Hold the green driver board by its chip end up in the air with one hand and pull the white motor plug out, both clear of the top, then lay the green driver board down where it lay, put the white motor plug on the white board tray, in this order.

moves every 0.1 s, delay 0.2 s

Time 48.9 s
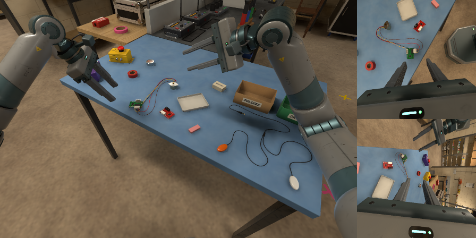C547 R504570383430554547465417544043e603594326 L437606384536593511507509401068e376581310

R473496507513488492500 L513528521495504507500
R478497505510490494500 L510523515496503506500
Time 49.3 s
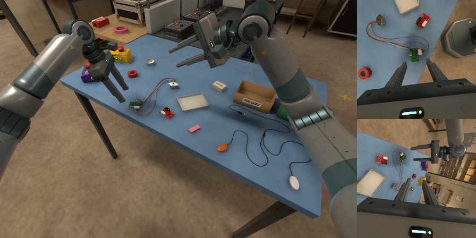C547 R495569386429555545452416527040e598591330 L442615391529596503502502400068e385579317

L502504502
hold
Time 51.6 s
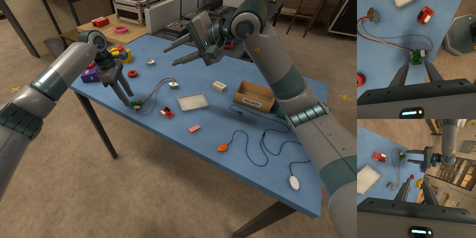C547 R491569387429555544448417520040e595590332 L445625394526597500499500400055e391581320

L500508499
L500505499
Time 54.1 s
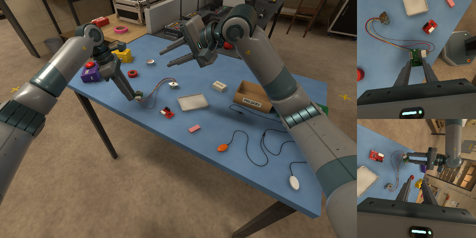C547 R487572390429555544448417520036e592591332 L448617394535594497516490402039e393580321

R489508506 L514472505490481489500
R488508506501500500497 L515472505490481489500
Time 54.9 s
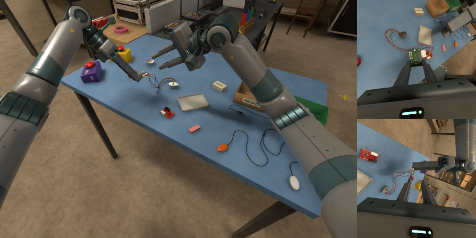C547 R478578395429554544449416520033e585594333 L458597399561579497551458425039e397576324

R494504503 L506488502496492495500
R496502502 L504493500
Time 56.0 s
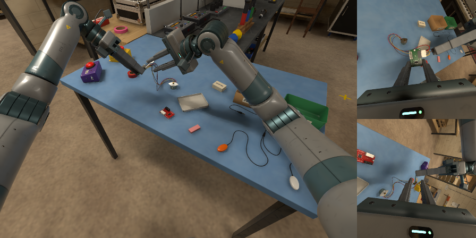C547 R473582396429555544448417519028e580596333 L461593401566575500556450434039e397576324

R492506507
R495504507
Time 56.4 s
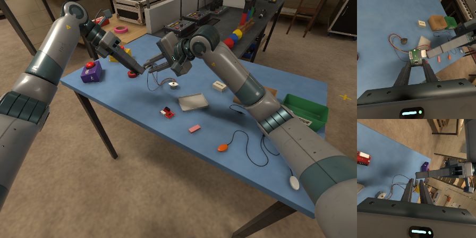C547 R469586399429555544448417520020e577597334 L461593401566575500556450434039e398576324

hold
R500499500
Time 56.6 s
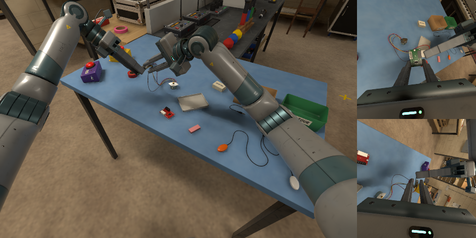C547 R468587400429555544448417520020e576597334 L461593401566575500556450434039e398576324

R500499500501500500480
hold
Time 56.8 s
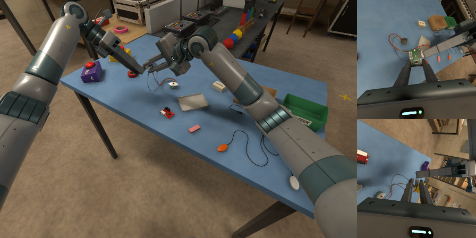C547 R468587401429555544448417520020e576597334 L461593401566575500556450434039e398576324

hold
hold
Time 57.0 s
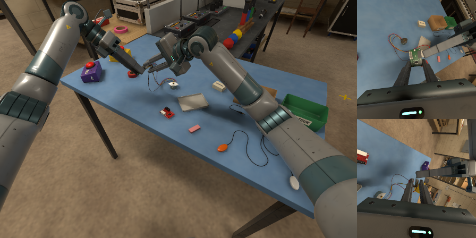C547 R468587401429555544448417519016e576597334 L461593401566575500556450434039e398576324

hold
hold
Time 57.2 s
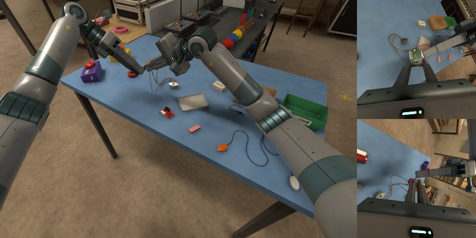C547 R468587401429554544448417519007e576597334 L461593401566575500556450434039e398576324

hold
hold
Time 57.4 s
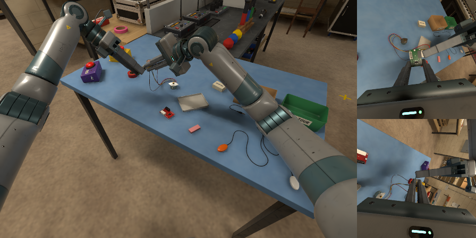C547 R468587401429554545448417519006e576597334 L461593401566575500556450434039e398576324

hold
R501499498
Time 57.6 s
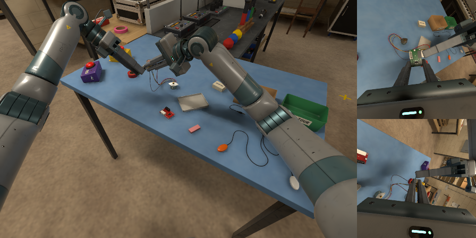C547 R468587401429554545448417519006e576597334 L461593401566575500556450434039e398576324

hold
hold
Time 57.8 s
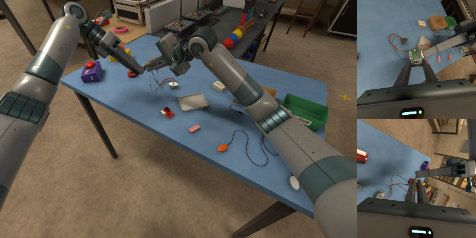C547 R468587401429554545448417519006e576597334 L461593401566575500556450434039e398576324

hold
R501499499500500500500
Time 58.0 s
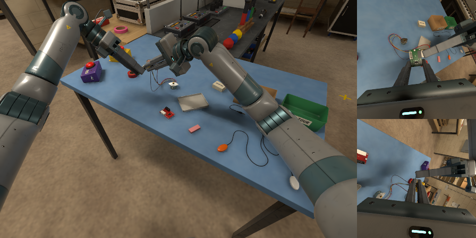C547 R468587401429554545448417519007e576597334 L461593401566575500556450434039e398576324

hold
hold
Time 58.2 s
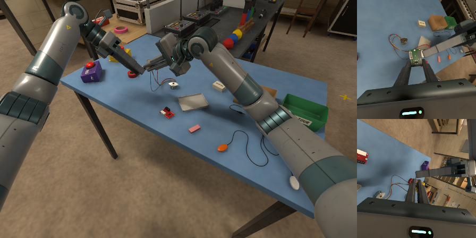C547 R468587401429554545448417519007e576597334 L461593401566575500556450434039e398576324

hold
hold
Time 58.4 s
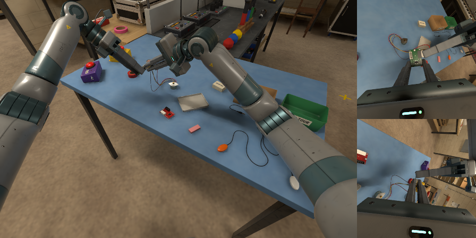C547 R468587401429554545449416519007e576598334 L461593401566575500557450434039e398576324

hold
hold
hold
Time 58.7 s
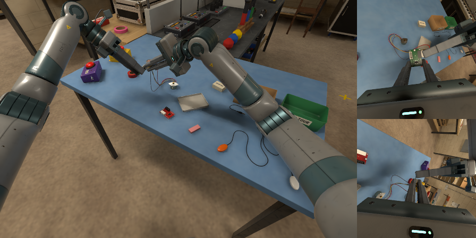C547 R468587401429554545449416519007e576598334 L461593401566575500557450434039e398576324

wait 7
R502498497
R503497496
R505495494
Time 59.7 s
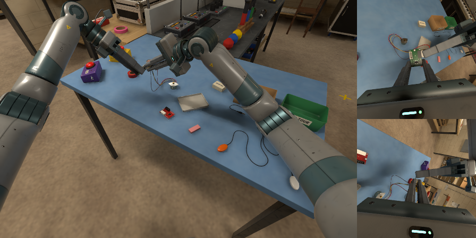C547 R468587401429554545449416519007e576598334 L461593401566575500557450434039e398576324

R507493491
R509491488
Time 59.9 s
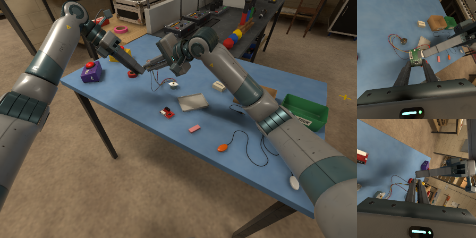C547 R468587401429554545449416519007e576598334 L461592400567575500556450434039e398576324

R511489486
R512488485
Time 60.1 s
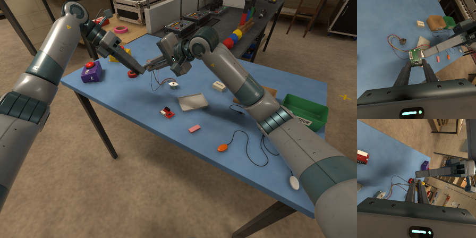C547 R469586400429554545449416519007e577598334 L462592400567574499555450433039e398576324

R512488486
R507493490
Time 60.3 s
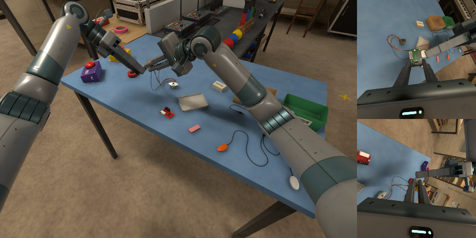C547 R471585398429554545449416519010e578598333 L461593400567574499555450434039e398576324

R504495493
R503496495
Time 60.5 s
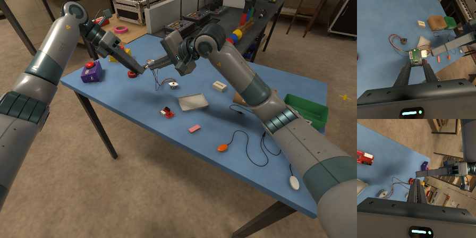C547 R473583396429554545448416519000e580597333 L461592400567574500556450434039e398576324

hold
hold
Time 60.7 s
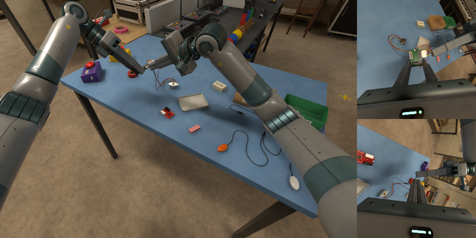C547 R473583396429554545448417519000e581597333 L461592400567574499555450433039e398576324

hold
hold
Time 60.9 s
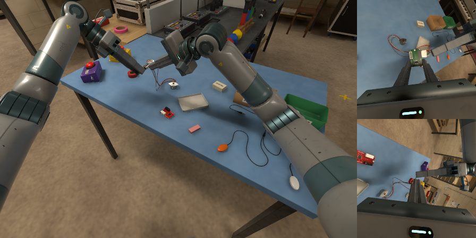C547 R473583395429554545448417519000e581597333 L461592400567574499555449433039e398576324

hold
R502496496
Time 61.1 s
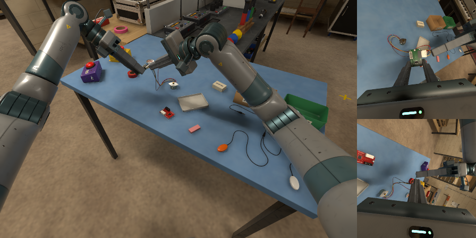C547 R473583395429554545448417519000e581597333 L461592400567574499555450433039e398576324

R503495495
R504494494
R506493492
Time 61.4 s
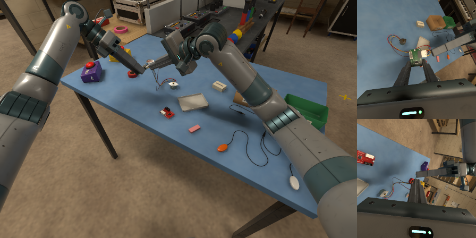C547 R473583395429554545448417519000e581596333 L461592400567574499555450433039e398576324

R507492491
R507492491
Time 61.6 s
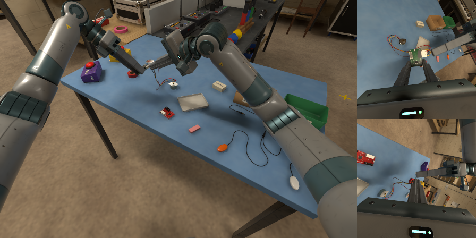C547 R473582395429554545448417519000e581596333 L462592400567574499554449433039e398576324

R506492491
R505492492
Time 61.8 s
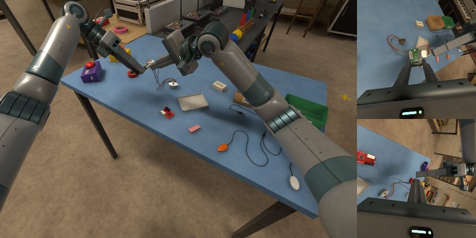C547 R474582394429554545448417519000e582596333 L462592400568574498554449433039e398576324

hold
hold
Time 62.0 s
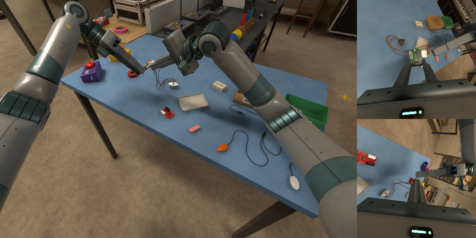C547 R475582394429554545448417519000e583596333 L462592400568573498553449432039e398576325

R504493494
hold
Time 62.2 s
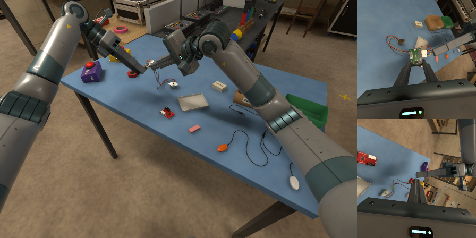C547 R475582394429555545448417519000e583596333 L462591399568573498553449432040e398576325

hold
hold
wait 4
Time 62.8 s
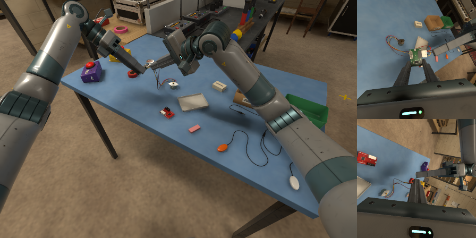C547 R475581393429555545448417519000e583596333 L462591399568573498553449432040e398576325

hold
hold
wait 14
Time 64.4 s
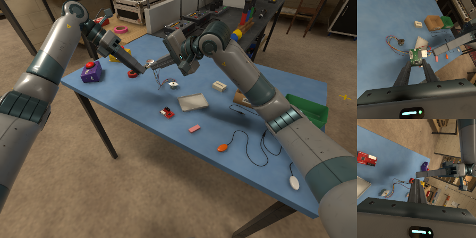C547 R475581393429555545448417519000e583596333 L462591399568573498553449432040e398576325

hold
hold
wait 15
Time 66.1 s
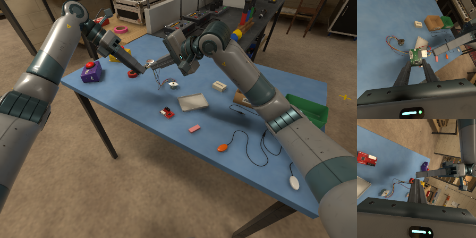C547 R475581393429555545448417519000e583596333 L462591399568573498553449432040e398576325

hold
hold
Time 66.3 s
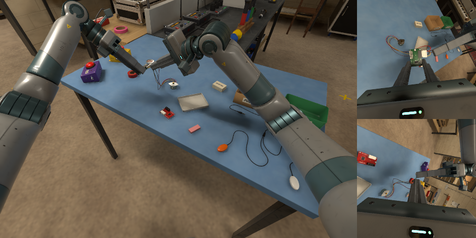C547 R475581393429555545448417519000e583596333 L462591399568573498553449432040e398576325

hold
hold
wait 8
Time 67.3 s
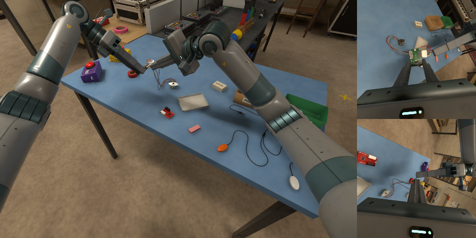C547 R475581393429555545448417519000e583596333 L462591399568573498553449432040e398576325

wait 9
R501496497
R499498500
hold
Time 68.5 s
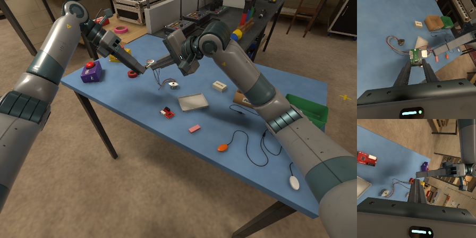C547 R475581393429555545448417519000e583596333 L462591399568573498553449432040e398576325

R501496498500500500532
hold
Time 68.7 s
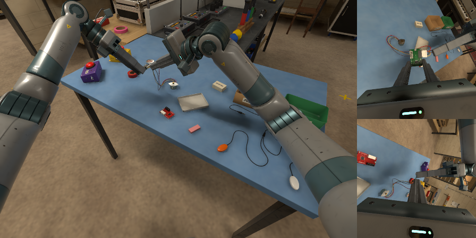C547 R474582394429554545448417519000e582596333 L462592400568573498553449433040e398576325

hold
hold
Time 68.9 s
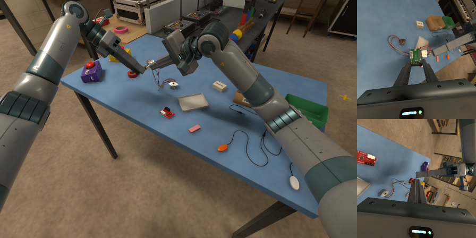C547 R474582394429554545448417519022e582596333 L461593401567574499556450434040e398576324

hold
hold
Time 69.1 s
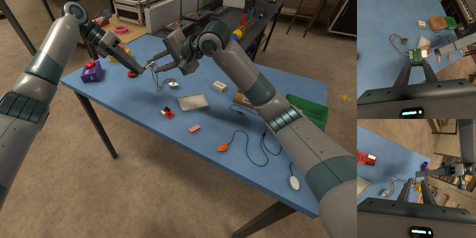C547 R475581394429555545448417519032e583596333 L461593401566575500556450434040e398576324

hold
hold
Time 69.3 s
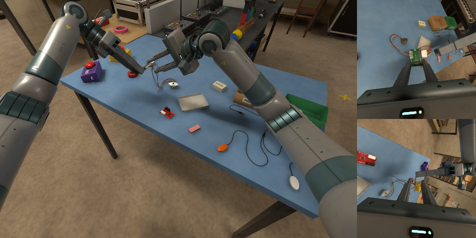C547 R475581394429555545448417519032e583596333 L461593401566575500556450434039e397576324

hold
hold
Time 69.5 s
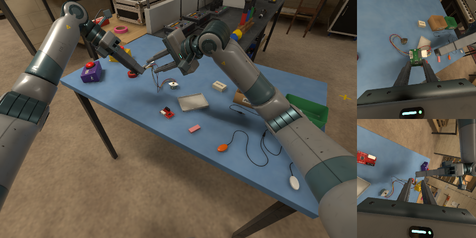C547 R474581394429555545448417519032e582596333 L461593401566575500556450434039e398576324

hold
R498501499503507500494e491508498
